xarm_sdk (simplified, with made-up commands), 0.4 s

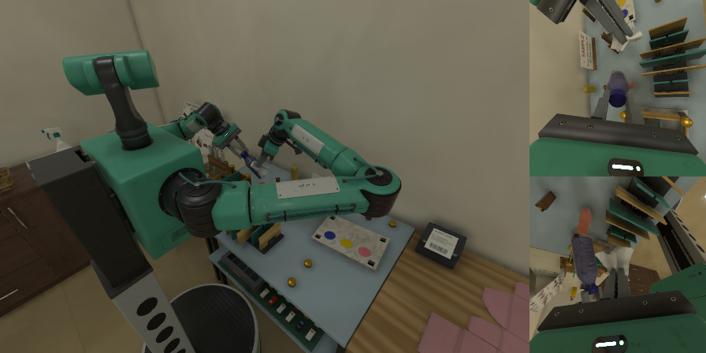R 419 -80 291, -28 47 -84, -81 -58 -6, 3. L 437 32 293, 38 -44 -82, -83 23 -51, 29. Base. Camera -124 -667 772, 58 59 -56, 69 -72 -6
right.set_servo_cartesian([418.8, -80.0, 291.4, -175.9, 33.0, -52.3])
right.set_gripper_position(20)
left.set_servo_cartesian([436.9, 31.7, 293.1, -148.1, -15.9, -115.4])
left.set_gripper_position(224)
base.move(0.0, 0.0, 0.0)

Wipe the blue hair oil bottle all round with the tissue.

right.set_servo_cartesian([425.0, -74.1, 288.3, -173.6, 33.1, -53.5])
right.set_gripper_position(29)
left.set_servo_cartesian([437.3, 31.5, 293.6, -148.0, -15.8, -115.5])
left.set_gripper_position(0)
base.move(0.1, -0.2, 0.0)
